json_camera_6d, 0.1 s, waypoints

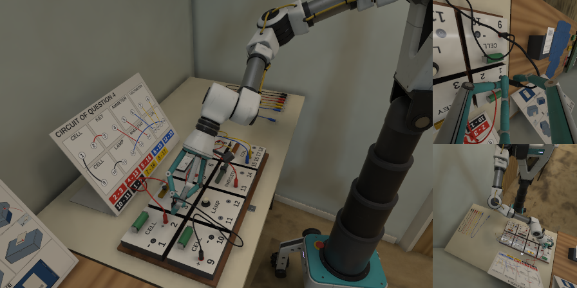R -108 158 757, -39 92 -1, -66 -29 -69, 20, tips 0 -2 198, 23 14 200, 18 -11 179. Base. Camera 711, 0 -80 -60
{"arm": {"position": [-0.108, 0.158, 0.757], "rotation": [0.636, 0.268, -0.724, -0.663, -0.290, -0.690], "gripper": 0.020, "thumb": [0.000, -0.002, 0.198], "index": [0.023, 0.014, 0.200], "middle": [0.018, -0.011, 0.179]}, "base": [0.000, 0.000, 0.000]}

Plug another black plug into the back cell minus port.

{"arm": {"position": [-0.106, 0.155, 0.757], "rotation": [0.638, 0.269, -0.722, -0.665, -0.280, -0.692], "gripper": 0.019, "thumb": [0.000, -0.002, 0.198], "index": [0.022, 0.013, 0.199], "middle": [0.018, -0.011, 0.178]}, "base": [0.000, 0.000, 0.000]}
